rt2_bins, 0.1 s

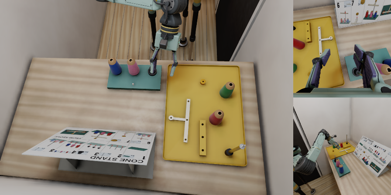R 684 -145 197, 55 -26 -79, -41 -91 1, 64. Base. Camera 1083 -177 938, -37 -6 -93, 12 99 -11

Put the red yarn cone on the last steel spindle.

0 139 143 124 128 129 140 119 128 128 128
